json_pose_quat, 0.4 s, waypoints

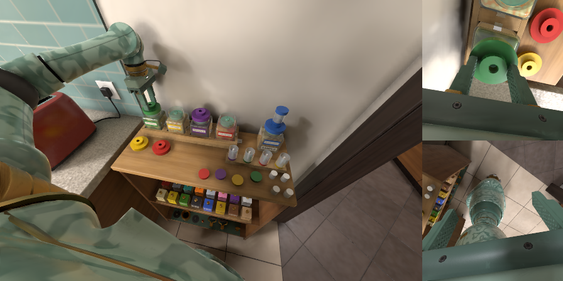R 299 -340 323, 0 -1 -100, -49 -87 1, 110. L 469 480 142, 0 0 -100, -96 -29 0, 46. Base. Head 27 48. Camera 147 36 464, 59 31 -74, 46 -89 0
{"right": {"position": [0.299, -0.340, 0.323], "rotation": [0.006, 0.968, -0.251, 0.002], "gripper": 0.110}, "left": {"position": [0.469, 0.480, 0.142], "rotation": [0.001, 0.802, -0.597, 0.000], "gripper": 0.046}, "base": [0.000, 0.000, 0.000], "head": [0.477, 0.838]}

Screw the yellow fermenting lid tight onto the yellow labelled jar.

{"left": {"position": [0.469, 0.480, 0.154], "rotation": [0.001, 0.830, -0.558, 0.000]}, "head": [0.476, 0.838]}
